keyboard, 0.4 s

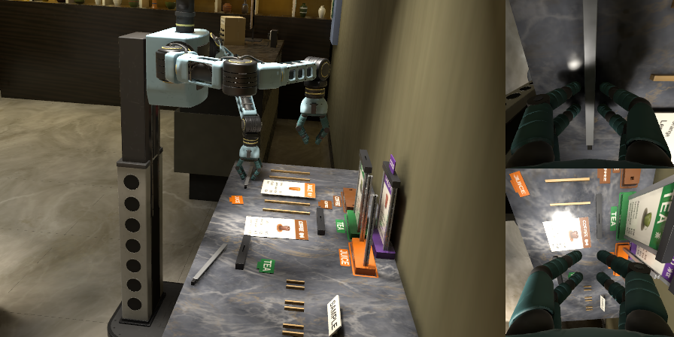R 213 463 1601, 4 100 0, 99 -4 -14, 20, tips 18 -18 131, 19 18 131, -19 18 131, -19 -18 131. L 23 767 2053, 0 100 0, 99 0 -11, 25, tips 19 21 131, 19 -20 131, -19 -21 131, -19 20 131. Base. Camera 782, 2 34 94, 100 -5 0

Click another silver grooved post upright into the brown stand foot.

R> x1 L> x14 thumb 0 -5 0 index 0 5 0 middle 0 3 0 ring 0 -4 0
